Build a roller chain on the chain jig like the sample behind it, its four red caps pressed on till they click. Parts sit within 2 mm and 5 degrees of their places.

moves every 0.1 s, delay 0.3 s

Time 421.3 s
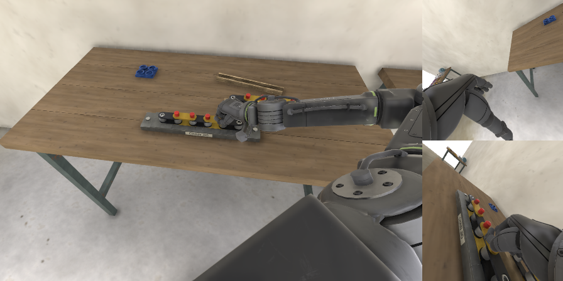C551 R511613364476593526437464569000t529555586i517536553m504533555r492532549l481532546e604556313 L361554266500600500554500416081t513510603i518411604m503410605r489410602l476412586e387537177 E467551

R499470485m500501499
R499481491
R500488494
hold
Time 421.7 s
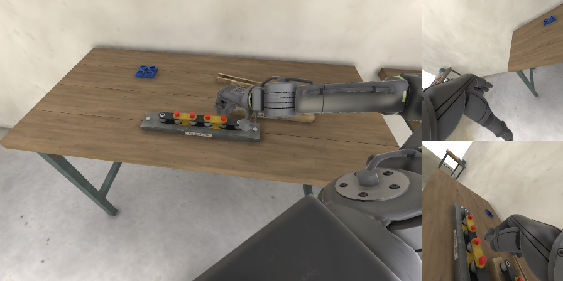C551 R511598358476593526437464569000t529555586i517536553m504534554r492532549l481532546e607549310 L362554266500600500554500416081t513510603i518411604m503410605r489410602l476412586e387537178 E467551

hold
hold
hold
hold
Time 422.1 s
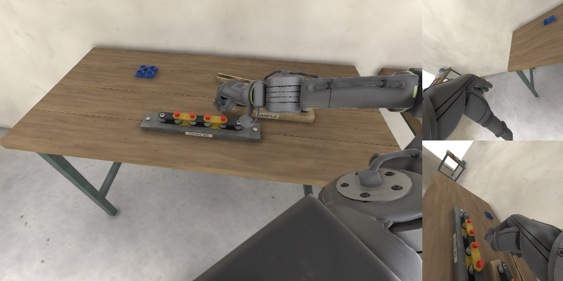C551 R510595356476593526437464569000t529555586i517536553m505534554r492532549l481532546e608548309 L362554266500600500554500416081t513510603i518411604m503410605r489410602l476412586e387537178 E467551

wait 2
Rt500499501i500498503
Rt499488510i500494520m500498510r500498504l500499501
Rt495467519i501510544m499508534r500497520l501496512
Rt486446517i502543548m499535548r498521548l500505533
Rt485450507i501558530m498555538r498553547l497534543
Rt489467498i500542506m499547516r498555529l494557527
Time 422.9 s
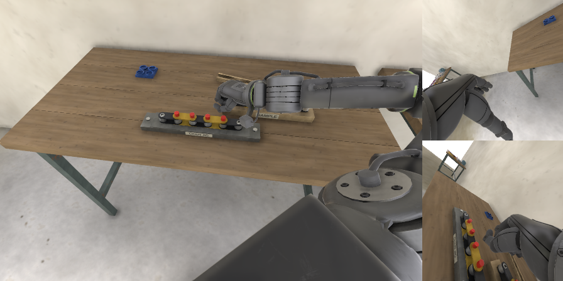C551 R510595356476593526437464569000t529541597i517530575m505532568r492529556l482529549e608548309 L362554266500600500554500416081t513510603i518411604m503410605r489410602l476412586e387537177 E467551

Rt495485497i499519497l496545507
Rt498494498m500509499r500515498l497525495
Rr500508498l500510496
Rl499506497
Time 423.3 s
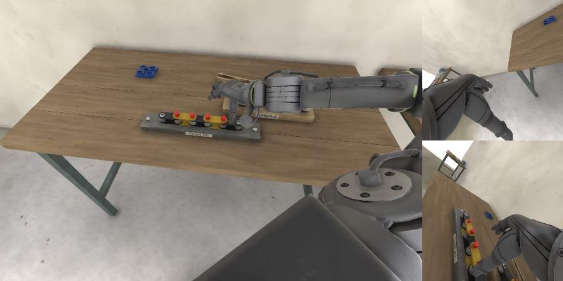C551 R510595356476593526437464569081t514492604i518585606m503586605r489582604l477577590e608548309 L362554266500600500554500416081t513510603i518411604m503410605r489410602l476412586e387537177 E467551

hold
hold
hold
Rl500501499
